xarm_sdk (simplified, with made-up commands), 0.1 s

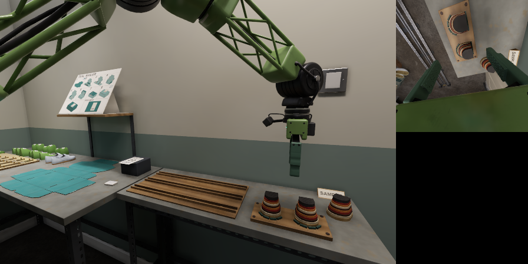R 974 -246 180, 0 0 -100, 89 46 0, 104. Base. Camera 448 -489 357, 58 80 -14, 81 -59 -2
arm.set_servo_cartesian([974.3, -246.4, 179.7, 180.0, -0.1, 117.5])
arm.set_gripper_position(847)
base.move(0.0, 0.0, 0.0)

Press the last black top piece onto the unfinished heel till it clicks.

arm.set_servo_cartesian([975.7, -248.1, 182.7, 180.0, 0.0, 117.5])
base.move(-0.1, 0.1, 0.0)
